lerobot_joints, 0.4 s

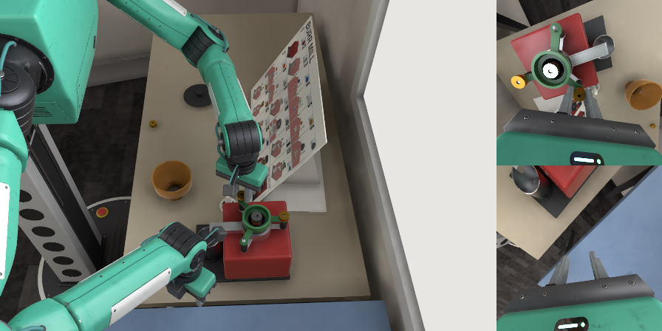R joints 66 83 -104 127 -118 63 -3, 352 -406 922, 0 -1 -100, 81 -58 0, 41. L joints 50 -5 -75 83 -132 99 140, 466 -163 932, -1 0 -100, -88 48 0, 22. Torso joints 782. Base. Camera 457 -802 1887, 2 61 -79, 100 -3 0
{"right_j1.pos": 65.5, "right_j2.pos": 82.6, "right_j3.pos": -103.9, "right_j4.pos": 126.6, "right_j5.pos": -118.2, "right_j6.pos": 62.8, "right_j7.pos": -2.9, "right_grip.pos": 37, "left_j1.pos": 50.0, "left_j2.pos": -4.8, "left_j3.pos": -75.4, "left_j4.pos": 83.0, "left_j5.pos": -132.1, "left_j6.pos": 99.2, "left_j7.pos": 140.4, "left_grip.pos": 20, "t1.pos": 781.6, "forward.pos": 0.0, "left.pos": 0.0, "turn_left.pos": 0.0}

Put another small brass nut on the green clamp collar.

{"right_j1.pos": 65.5, "right_j2.pos": 82.5, "right_j3.pos": -103.9, "right_j4.pos": 126.7, "right_j5.pos": -118.2, "right_j6.pos": 62.8, "right_j7.pos": -2.8, "right_grip.pos": 37, "left_j1.pos": 50.1, "left_j2.pos": -4.5, "left_j3.pos": -76.2, "left_j4.pos": 82.7, "left_j5.pos": -131.9, "left_j6.pos": 98.3, "left_j7.pos": 137.7, "left_grip.pos": 12, "t1.pos": 781.6, "forward.pos": 0.0, "left.pos": 0.1, "turn_left.pos": 0.0}
